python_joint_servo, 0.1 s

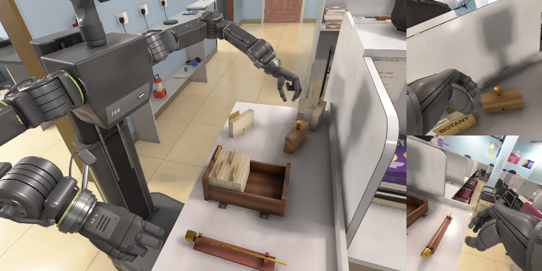R joints 104 87 -99 114 91 -45 34, 501 -328 211, 10 41 -91, 99 0 11, 16, tips 13 25 104, 20 54 105, 5 54 105, -8 34 56, -18 33 50. L joints 113 79 -123 110 61 -33 65, 555 344 155, 25 -31 -92, -96 -20 -20, 16, tips 13 -25 104, 20 -54 105, 5 -53 105, -8 -34 55, -18 -33 50. Torso joints 708. Base. Camera 736 -470 598, -46 66 -59, 85 52 -8
right.servo_j([1.815, 1.523, -1.729, 1.989, 1.594, -0.793, 0.597])
right.gripper.move(0.016)
right.move_thumb(0.013, 0.025, 0.104)
right.move_index(0.020, 0.054, 0.105)
right.move_middle(0.005, 0.054, 0.105)
right.move_ring(-0.008, 0.034, 0.056)
right.move_little(-0.018, 0.033, 0.050)
left.servo_j([1.981, 1.386, -2.140, 1.922, 1.062, -0.571, 1.128])
left.gripper.move(0.016)
left.move_thumb(0.013, -0.025, 0.104)
left.move_index(0.020, -0.054, 0.105)
left.move_middle(0.005, -0.053, 0.105)
left.move_ring(-0.008, -0.034, 0.055)
left.move_little(-0.018, -0.033, 0.050)
torso.move(0.708)
base.move(0.000, 0.000, 0.000)

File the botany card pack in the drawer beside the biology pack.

right.servo_j([1.815, 1.522, -1.729, 1.989, 1.593, -0.794, 0.598])
right.move_middle(0.005, 0.053, 0.105)
right.move_little(-0.017, 0.033, 0.050)
left.servo_j([1.975, 1.442, -2.140, 1.735, 1.394, -0.482, 0.699])
left.gripper.move(0.015)
left.move_thumb(0.013, -0.026, 0.104)
left.move_index(0.020, -0.053, 0.105)
left.move_ring(-0.008, -0.034, 0.056)
left.move_little(-0.018, -0.033, 0.049)
